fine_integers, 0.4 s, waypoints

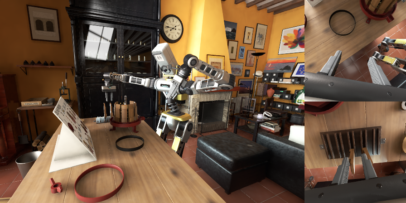R 492 -303 190, 0 0 -100, 98 -20 0, 29. L 404 332 306, 20 -43 -88, -91 -42 0, 62. Base. Camera 998 864 425, -64 -74 -20, -76 65 2
49174,-30285,18982,-24336,-19843,-70,2882,40395,33228,30580,23765,-15108,5910,6176,0,0,0

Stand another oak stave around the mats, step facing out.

51456,-36140,17620,-25561,-18290,-83,2882,40395,33230,30586,23767,-15111,5907,6176,-5,-1,0
